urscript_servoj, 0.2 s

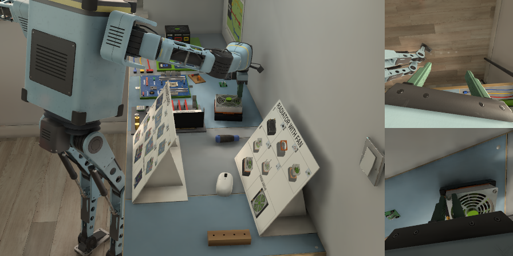R joints 79 47 -73 64 -105 80 -110, 554 -422 76, 0 0 -100, -81 -59 0, 16. L joints 118 104 -95 142 -87 97 -28, 241 419 263, 0 1 -100, 91 41 1, 82. Torso joints 485. Base. Camera -1086 -1296 1021, 70 49 -53, 58 -81 2
servoj([1.3762, 0.8230, -1.2696, 1.1255, -1.8302, 1.3988, -1.9274]) # right
rq_move(218) # right
servoj([2.0627, 1.8106, -1.6633, 2.4750, -1.5172, 1.6965, -0.4824]) # left
rq_move(64) # left
set_torso([0.485])
set_base([0.000, 0.000, 0.0000])

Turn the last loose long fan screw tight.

servoj([1.3757, 0.8226, -1.2699, 1.1247, -1.8302, 1.3986, -1.9269]) # right
rq_move(202) # right
servoj([2.0619, 1.8100, -1.6642, 2.4747, -1.5179, 1.6960, -0.4822]) # left
set_base([0.000, 0.000, -0.0002])
